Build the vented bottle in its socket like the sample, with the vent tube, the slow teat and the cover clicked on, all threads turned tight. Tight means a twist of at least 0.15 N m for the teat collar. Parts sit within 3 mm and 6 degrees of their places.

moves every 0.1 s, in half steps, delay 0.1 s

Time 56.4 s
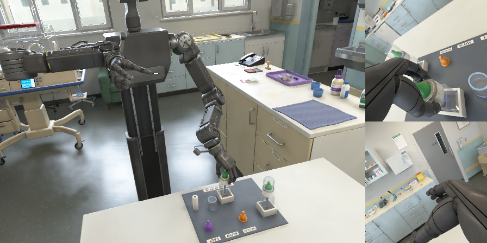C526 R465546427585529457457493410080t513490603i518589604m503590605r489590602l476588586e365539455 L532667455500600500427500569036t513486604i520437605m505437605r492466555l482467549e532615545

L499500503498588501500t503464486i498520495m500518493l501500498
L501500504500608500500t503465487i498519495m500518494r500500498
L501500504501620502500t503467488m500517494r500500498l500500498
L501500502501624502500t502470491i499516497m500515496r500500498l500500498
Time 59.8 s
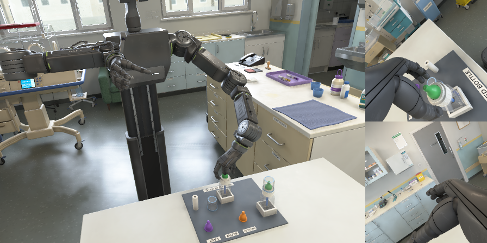C526 R465546427585529457457493410080t513490603i518589604m503590605r489590602l476588586e365538455 L532659454501600500591499540055t513494605i520427606m505427605r492466554l481466548e553591529

L473456484499404503500t500502500i500499500m500499500l501500501
L464476477499404503500t500501500
L458490472499404503500t500501500i500499500m500499500
L453502470499404503500l500501501
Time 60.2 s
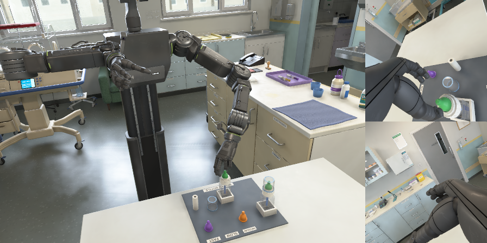C526 R465546427585529457457493410080t513490603i518589604m503590605r489590602l476588586e365539455 L528652451501600501556498583057t513496605i520426606m505426605r492466555l482467549e560586538

L452510468496404501500
L454524467496402499500
L459540468497404499500i500499500
L468570475497414499500i501500500
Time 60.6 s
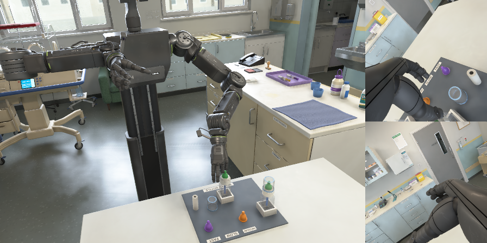C526 R465546427585529456457493410080t513490603i518589604m503590605r489590602l476588586e365538455 L520655446500600500505500600058t513496605i520425606m505425605r492466555l482467550e554594537

L477596483499432498500i500499500
L487604494499452498500t500495500i500502500m500503500
L494596500499470498500t500499500i500501500m500501500
L499564504500484500500t500495500i500502500m500503500
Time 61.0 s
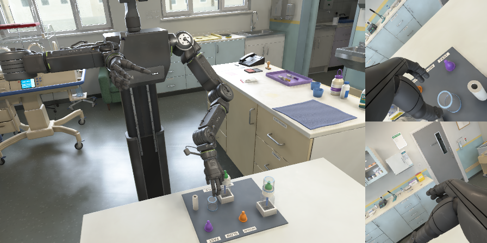C526 R464546427585529456457493410080t513490603i518589604m503590605r489590602l476588586e365538455 L516669442500600500468500595055t513494605i520426606m505426605r492466555l482467550e539607534

L500534506t500502500i500500499m500499500
hold
Li500499500
L501500502
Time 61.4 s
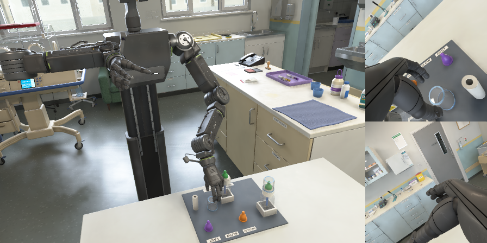C526 R465546427585529457457493410080t513490603i518589604m503590605r489590602l476588586e365538455 L516675443500600500464500593056t513495605i520426605m505426605r492466555l482467550e534610533

hold
L501512502t500499500i500501500m500501500
L503532501
L503548501
L503552501t500492500i500504500m500504500r500500499l500500499
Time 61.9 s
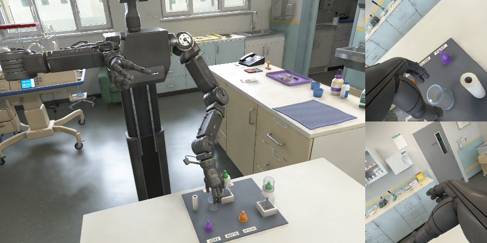C526 R465546427585529457457493410080t513490603i518589604m503590605r489590602l476588586e365539455 L517679443500600500463500593056t513495605i520426605m505427605r492466555l482467550e533610533

L501542502t500499500i500503500m500502500r499500500l501500500
L501526502t500494500i500507500m500507500r500500501
L499512503t500491500i500511500m500511500r500500501
Lt500489500i500512500m500512500
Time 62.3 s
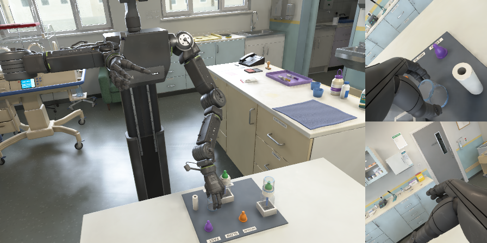C526 R464546427585529457457493410080t513490603i518589604m503590605r489590602l476588586e365539455 L517685442500600500463500593046t513490605i520432605m505432605r492466556l483467550e530611531

Lt500498500i500502500m500502500
Lt501488497i499505499m500504498r500500498l500500499
Lt502477494i499509498m500508497l500500498
Lt502474492i499512497m500511496r500500497
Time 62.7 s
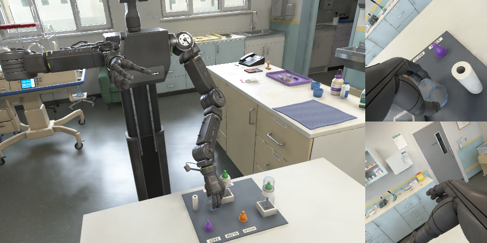C526 R464546427585529457457493410080t513490603i518589604m503590605r489590602l476588586e365539455 L517686443500600500463500593036t513485604i520437605m505437605r492466555l483467550e529612531

L501498502t502474492i499515496m500514496l501500498
Li498516497r500500498l501500498
L501492502t502475493m499514496r500500498
L501464502r500500498l500500498
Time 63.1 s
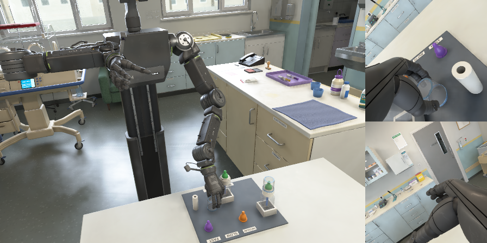C526 R464546427585529457457493410080t513490603i518589604m503590605r489590602l476588586e365539455 L517686443500600500463500593033t513483604i521438605m506438605r492466552l483467547e529612531

L501430502e536484506
L501392502500502500500r500500498l500500498e550474510
L499368503e555468506
L499354503500504500500e554464502
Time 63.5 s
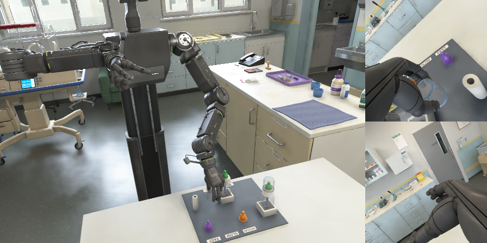C526 R464546427585529457457493410080t513490603i518589604m503590605r489590602l476588586e365539455 L517674442500600500464500593033t513484604i520438606m505439605r492466550l482467545e534610533

L499352504r500499498l500499499
L513354512502506499500
L531366527502508499500
L564406556502512499500
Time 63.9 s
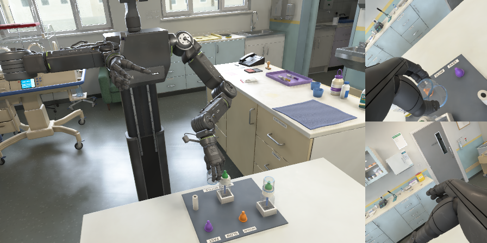C526 R464546427585529457457493410080t513490603i518589604m503590605r489590602l476588586e365539455 L518649443500600500466500594033t513484604i520438606m505439605r492466548l482466544e543604534

L589456576500514500500
L576520570494512500500r499499499l500499499
L547564549486506497500e521496569
L517580530479502495500
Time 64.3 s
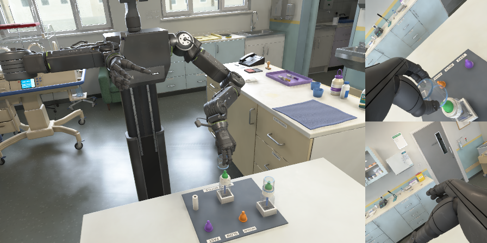C526 R465546427585529457457493410080t513490603i518589604m503590605r489590602l476588586e365539455 L530644454501600498473502596033t513484604i520438606m505439605r492465548l482466543e554597545

L502570518476500492500
L496544512481502494500
L494522508
L498506505
